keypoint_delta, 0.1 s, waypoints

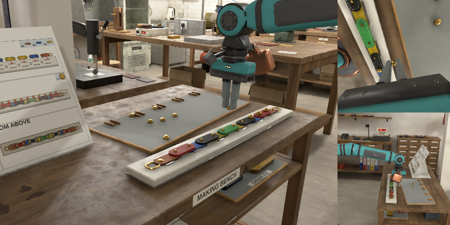R 174 269 885, -1 100 1, -73 -1 68, 14. Camera 333, 1 32 95, 100 -2 0

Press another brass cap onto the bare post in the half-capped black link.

R525504452492499507513500488
